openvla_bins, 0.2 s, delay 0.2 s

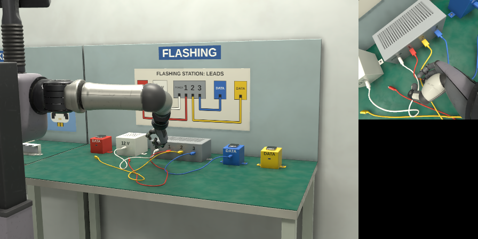R -114 93 1755, -68 44 59, 67 69 27, 10, tips 15 24 90, 15 55 91, 5 37 62, -8 33 55. Base. Camera 452, -2 -99 -15

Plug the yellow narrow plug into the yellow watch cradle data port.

95 128 141 131 121 106 31 128 128 128 128 128 128 128 128 128 128 128 128 128 128 128
